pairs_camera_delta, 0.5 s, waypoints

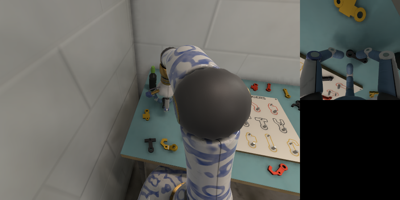R 72 22 662, 0 67 74, 0 -74 67, 33, tips 0 -24 132, 21 12 132, -22 12 132. Base. Camera 1509, 0 -67 -74

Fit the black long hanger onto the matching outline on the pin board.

position x=+0 y=+17 z=+18 rotation rx=+0.1 ry=-0.2 rz=-0.1 grip=-8 thumb thumb_x=+0 thumb_y=+2 thumb_z=+0 index index_x=-2 index_y=-2 index_z=-1 middle middle_x=+4 middle_y=-2 middle_z=+0 | base forward=+0 left=+0 turn_left=+0.0
